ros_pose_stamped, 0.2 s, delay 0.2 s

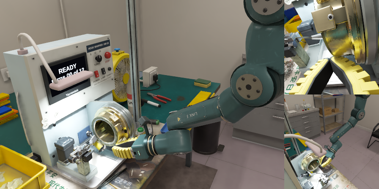R 417 0 850, 93 18 -32, 17 -98 -6, 0. Camera -13 483 1336, 49 -77 -40, -85 -53 -4
pose: {position: {x: 0.4170, y: -0.0002, z: 0.8498}, orientation: {x: -0.811, y: -0.053, z: -0.578, w: 0.075}}
gripper: {position: 0.0000}

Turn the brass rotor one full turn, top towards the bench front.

pose: {position: {x: 0.4143, y: -0.0005, z: 0.8446}, orientation: {x: -0.815, y: -0.057, z: -0.571, w: 0.078}}
